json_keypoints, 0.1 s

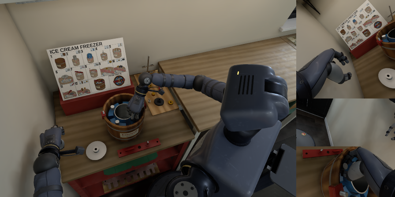R 485 -54 162, 4 3 -100, -29 96 2, 21, tips 15 30 123, 24 65 125, 6 67 124, -10 40 65, -21 39 58. L 590 314 296, 29 -18 -94, -80 49 -34, 32, tips 14 -24 124, 24 -70 125, 6 -71 125, -10 -40 66, -21 -39 60. Base. Camera 105 395 1063, 36 -51 -78, -77 -64 6
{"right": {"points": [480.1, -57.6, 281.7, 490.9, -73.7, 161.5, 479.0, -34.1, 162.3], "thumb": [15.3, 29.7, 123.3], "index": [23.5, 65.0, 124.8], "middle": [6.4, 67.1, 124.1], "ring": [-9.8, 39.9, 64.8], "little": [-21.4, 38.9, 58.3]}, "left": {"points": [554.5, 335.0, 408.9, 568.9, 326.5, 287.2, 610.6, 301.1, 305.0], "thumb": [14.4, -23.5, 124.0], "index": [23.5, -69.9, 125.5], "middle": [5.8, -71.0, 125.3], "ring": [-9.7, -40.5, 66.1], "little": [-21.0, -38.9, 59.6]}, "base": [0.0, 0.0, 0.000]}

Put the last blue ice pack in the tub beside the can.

{"right": {"points": [482.2, -58.3, 283.5, 490.6, -72.6, 163.1, 479.5, -35.8, 164.1], "thumb": [15.3, 25.7, 124.3], "index": [23.5, 68.0, 124.8], "middle": [6.4, 68.1, 125.1], "ring": [-9.8, 39.9, 65.8], "little": [-21.4, 38.9, 59.3]}, "left": {"points": [554.4, 335.3, 408.8, 568.9, 326.8, 287.2, 610.5, 301.5, 305.0], "thumb": [14.6, -23.6, 124.0], "index": [23.5, -70.8, 125.4], "middle": [5.8, -70.9, 125.3], "ring": [-9.8, -40.5, 66.3], "little": [-21.5, -39.0, 59.1]}}
